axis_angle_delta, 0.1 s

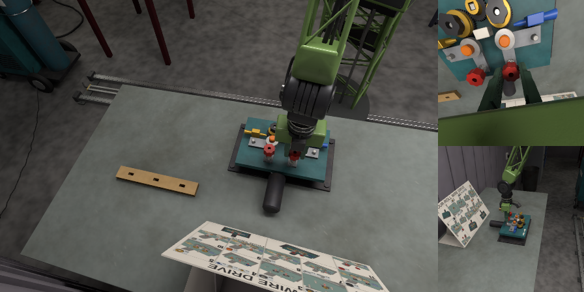R 811 247 951, 0 0 -100, -48 87 0, 30. Base. Camera 1200 421 1648, -34 -42 -84, -67 73 -10

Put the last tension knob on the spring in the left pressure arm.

position: 0.0 0.0 -0.1; rotation: 0.00 0.00 1.00 0.5; gripper: 4.1
base: 0.0 0.0 0.0
